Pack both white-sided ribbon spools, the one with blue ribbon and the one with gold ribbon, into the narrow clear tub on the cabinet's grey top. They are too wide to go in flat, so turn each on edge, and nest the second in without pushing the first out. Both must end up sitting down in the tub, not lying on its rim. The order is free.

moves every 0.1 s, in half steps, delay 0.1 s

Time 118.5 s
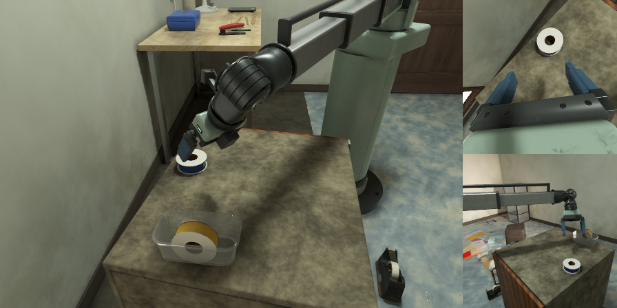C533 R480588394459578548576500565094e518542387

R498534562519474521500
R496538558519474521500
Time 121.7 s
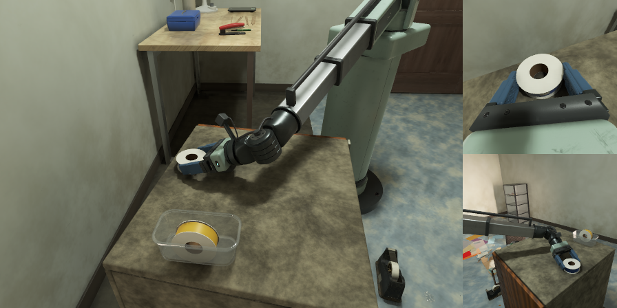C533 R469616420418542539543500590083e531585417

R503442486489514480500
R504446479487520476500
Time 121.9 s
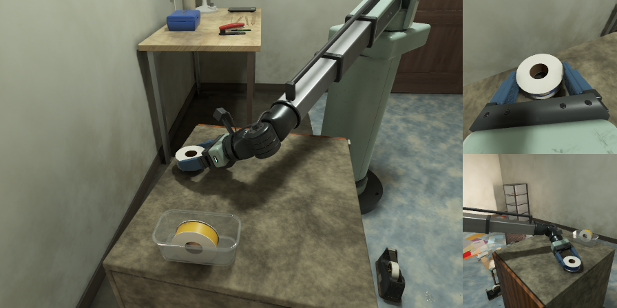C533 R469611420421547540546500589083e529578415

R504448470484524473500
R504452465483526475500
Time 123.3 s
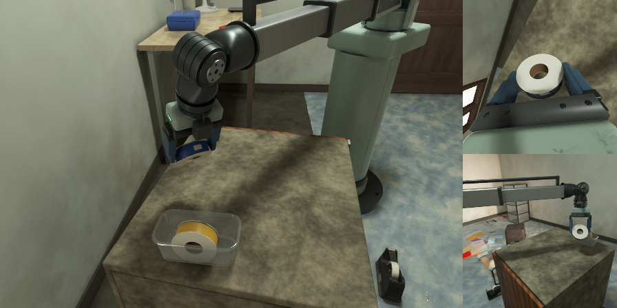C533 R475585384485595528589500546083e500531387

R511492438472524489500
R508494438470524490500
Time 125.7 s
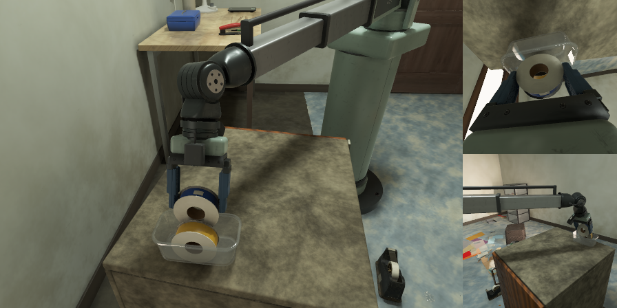C533 R480597353493591458599500485082e500544395

R499550496
R500538494
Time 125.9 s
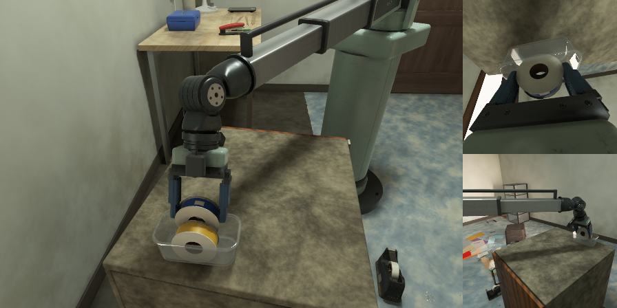C533 R480603352493591458599500485082e500549395

R500528497
R500514500
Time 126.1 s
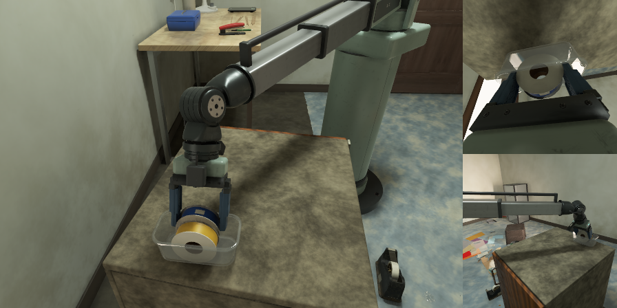C533 R480607352493591458599500485082e500553394

hold
hold
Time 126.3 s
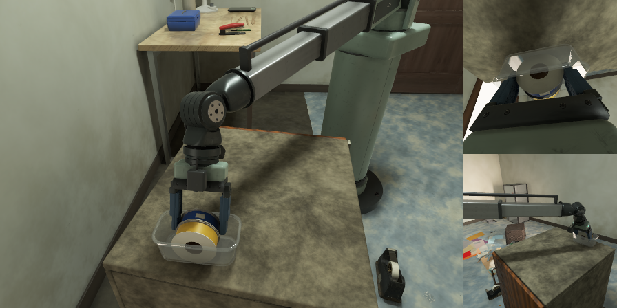C533 R480609351494591458599500485082e500554394

R500502500500500500510
R500502500500500500504
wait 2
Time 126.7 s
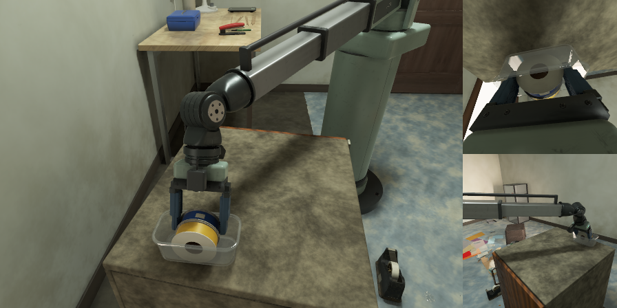C533 R480609351493590458599500485082e500554394

R500500500
hold
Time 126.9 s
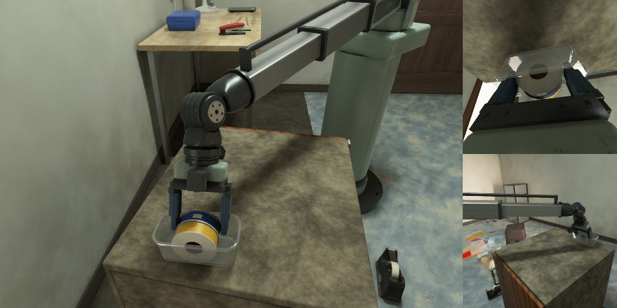C533 R480609351493590458599500485087e500555394

hold
hold
R500480500
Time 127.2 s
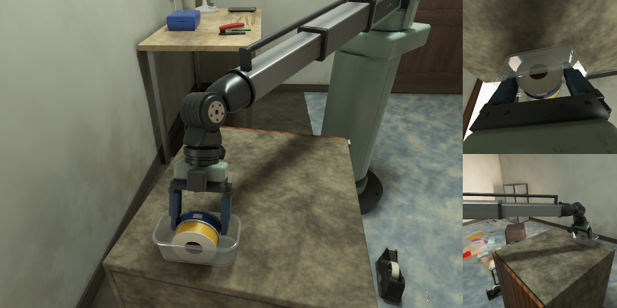C533 R480609351493590458599500485087e500555394

R500456500500500500507
R501432501
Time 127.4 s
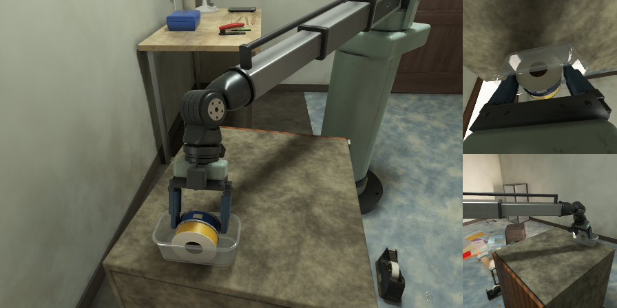C533 R480607351493590458599500485086e500554394

R500420503
R501414504497500500500
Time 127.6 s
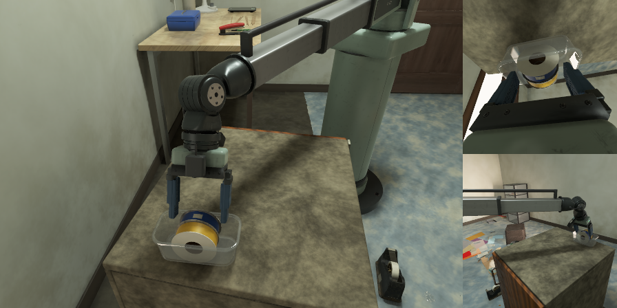C533 R480599352493590458599500485086e500547394

R504414510496500501500
R509416520493500501500
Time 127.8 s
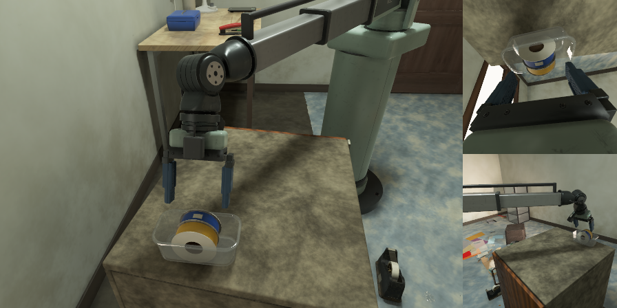C533 R480590352493590457599500484094e500539395

R510420527493500501500
R512438531494500500500
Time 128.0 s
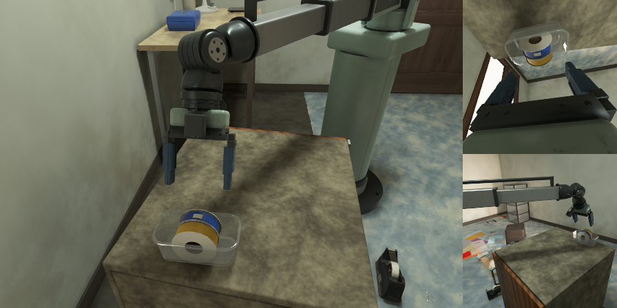C533 R481581355493589455599500484094e502532398

R513456527494500500500
R509476517
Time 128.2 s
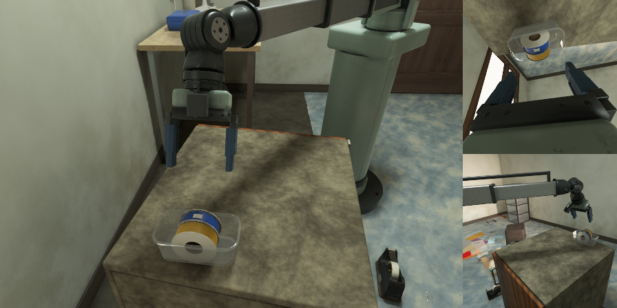C533 R482575358493588453599500484094e503526402

hold
hold
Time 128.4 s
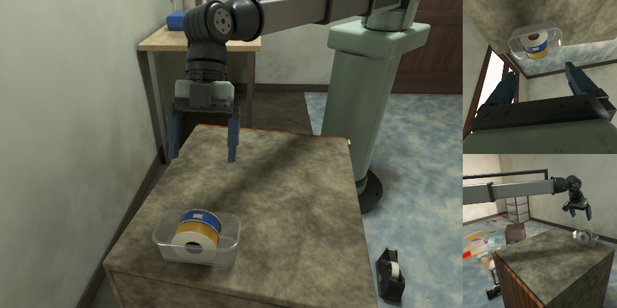C533 R483573359492587452599500484094e504524405

hold
hold
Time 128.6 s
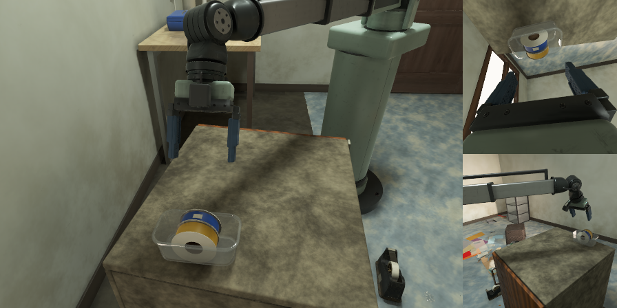C533 R483573359493587452599500484094e504524405

hold
hold
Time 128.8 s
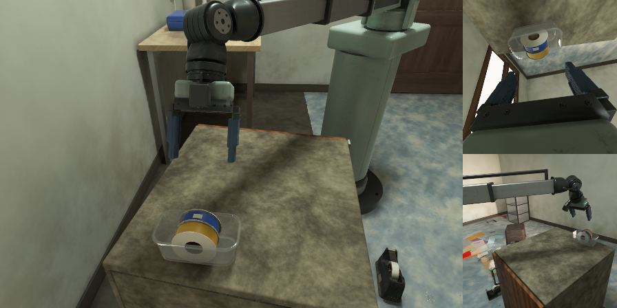C533 R483573359493587452599500484094e504524405

hold
hold
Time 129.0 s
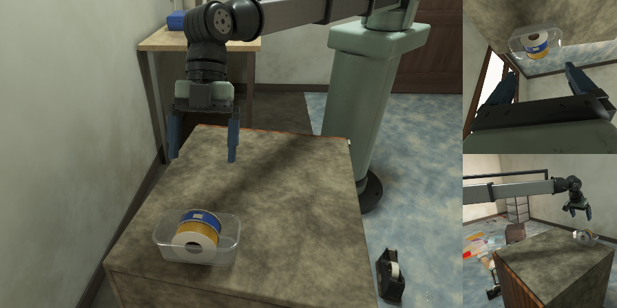C533 R483573359493587452599500484094e504524405

hold
hold
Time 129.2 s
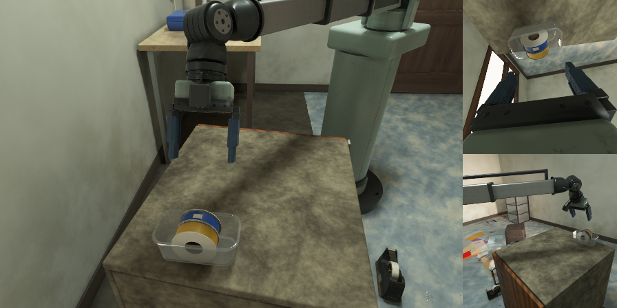C533 R483573359493587452599500484094e504524405

done
